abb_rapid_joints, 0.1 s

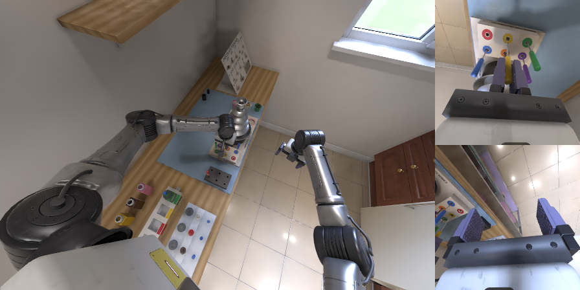R joints 58 5 -58 57 49 -93 41, 628 -45 1030, 0 0 -100, 0 -100 0, 94. L joints 50 42 -70 93 62 -82 63, 513 241 983, 1 -3 -100, -27 96 -4, 12. Torso joints 613. Base. Camera 209 41 1663, 36 30 -88, 64 -77 0
T_ROB_R: MoveAbsJ [58.2,5.3,-58.4,56.9,48.6,-93.0,41.3], vmax, fine, tool0;
T_ROB_R: g_MoveTo 94.0;
T_ROB_L: MoveAbsJ [50.0,42.4,-69.9,93.4,61.8,-81.5,63.0], vmax, fine, tool0;
T_ROB_L: g_MoveTo 11.8;
Set_torso [612.6];
Set_base [0.0,0.0,0.0];

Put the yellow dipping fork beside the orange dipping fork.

T_ROB_L: MoveAbsJ [49.9,42.3,-69.9,93.2,61.7,-81.4,62.9], vmax, fine, tool0;
T_ROB_L: g_MoveTo 0.0;
Set_base [0.1,0.0,0.0];
